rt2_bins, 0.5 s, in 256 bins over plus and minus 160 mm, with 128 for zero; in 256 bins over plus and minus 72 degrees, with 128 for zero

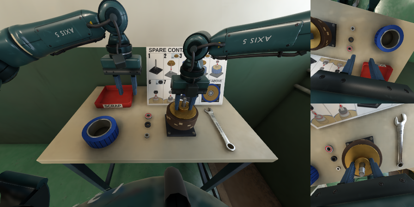R 426 -53 116, 0 0 -100, 14 -99 0, 42. L 417 157 172, -1 0 -100, -14 99 1, 40. Base. Head 8 40. Camera 113 12 382, 76 11 -64, 14 -99 0

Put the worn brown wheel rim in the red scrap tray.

0 128 128 161 128 128 128 182 128 127 128 128 128 128 162 128 128 128 128 128
